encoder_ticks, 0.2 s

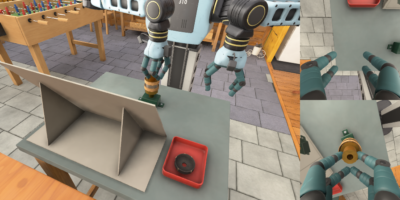R joints 99 6 -92 89 -81 89 100, 410 60 142, -1 0 -100, -95 30 1, 25, tips 19 -20 131, 19 21 131, -19 7 127, -19 -7 126. L joints 120 74 -113 125 -80 91 -35, 385 283 153, 0 0 -100, 10 -100 0, 56, tips 19 36 131, 19 -37 131, -19 -36 131, -19 37 131. Torso joints 657. Base. Camera 900 278 458, -70 -34 -63, -46 89 3
3169,2121,999,3065,1124,3060,3187,25,19,-20,131,19,21,131,-19,7,127,-19,-7,126,3415,2895,764,3471,1134,3078,1646,56,19,36,131,19,-37,131,-19,-36,131,-19,37,131,657,0,0,2048

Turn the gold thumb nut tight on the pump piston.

3185,2130,980,3052,1139,3050,3595,9,19,-11,128,19,2,124,-19,6,126,-19,-5,125,3415,2896,763,3471,1134,3078,1646,57,19,36,131,19,-37,131,-19,-37,131,-19,37,131,657,0,0,2048
